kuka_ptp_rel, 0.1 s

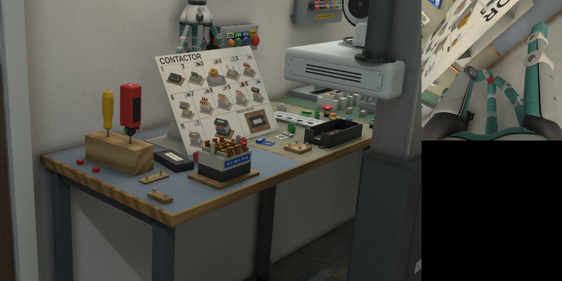R joints -2 37 89 1 54 5, 653 21 250, -1 2 -100, 100 -7 -1, 11, tips 0 -14 146, 98 -32 141, 7 10 146, -9 11 146, -94 -30 143. Torso joints 784. Base. Camera -652 1367 548, 64 -71 -30, -73 -68 4

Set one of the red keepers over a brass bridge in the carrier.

PTP_REL {A1 -1.33, A2 -2.03, A3 1.22, A4 -0.68, A5 1.51, A6 0.89}
GRIP(0.0)
